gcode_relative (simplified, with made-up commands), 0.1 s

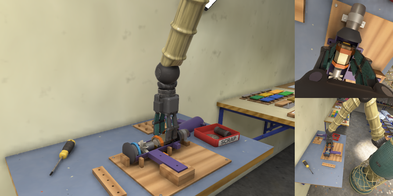R 590 -516 70, 1 0 -100, -88 47 -1, 53. Base. Camera 344 240 411, 38 -89 -25, -92 -39 1

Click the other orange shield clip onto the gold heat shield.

G91 G1 X0.2 Y-0.3 Z-2.0 A0.0 B0.0 C0.0 S43.6
